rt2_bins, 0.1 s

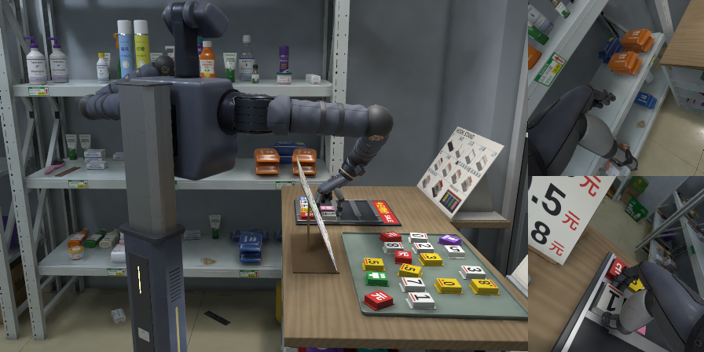R 442 -261 33, -1 -1 -100, -56 83 -1, 42, tips 16 19 124, 24 76 125, 6 76 125, -10 42 56, -22 42 51. L 384 324 329, 0 0 -100, -100 0 0, 96, tips 15 12 123, 21 -106 124, 4 -106 125, -12 -107 122, -28 -104 102. Base. Camera -928 -967 571, 79 56 -26, 58 -81 0

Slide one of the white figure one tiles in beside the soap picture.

0 135 132 129 128 128 128 182 128 128 128 128 128 128 128 128 128 128 128 128 128 128 128 128 128 128 128 128 128 0 128 128 128 128 128 128 128 128 128 128 128 128 128 128 128 128 128 128
